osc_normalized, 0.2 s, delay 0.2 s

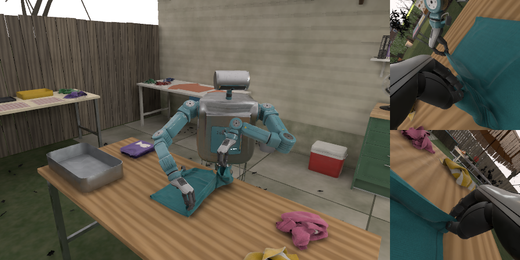R 696 -187 851, 19 17 -97, 71 66 25, 1, tips 15 41 123, 21 56 125, 4 57 124. L 435 -23 941, 9 12 -99, -79 61 0, 0, tips 16 -43 122, 21 -57 125, 4 -55 124. Base. Camera 1657 -106 1576, -94 -6 -34, -7 100 2

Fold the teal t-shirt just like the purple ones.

[-0.024, -0.036, -0.009, 0.078, -0.073, 0.047, 1.00, 0.000, 0.000, 0.000, 0.000, 0.000, 0.000, 0.000, 0.000, 0.000, -0.091, -0.130, -0.062, 0.024, -0.021, -0.176, 1.00, 0.000, 0.000, 0.000, 0.000, 0.000, 0.000, 0.000, 0.000, 0.000, 0.000, 0.000, 0.000]
